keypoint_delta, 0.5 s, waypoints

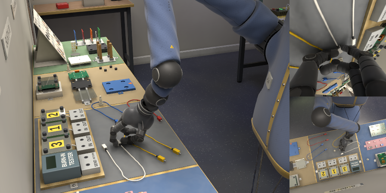R -112 701 1127, -50 82 28, -86 -49 -14, 0, tips 0 -8 168, 15 18 178, -15 -25 119. Base. Camera 720, -2 42 91, 100 4 0

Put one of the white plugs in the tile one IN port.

R501474500499500500499500500t500510494i500482493m500500499 B500500500
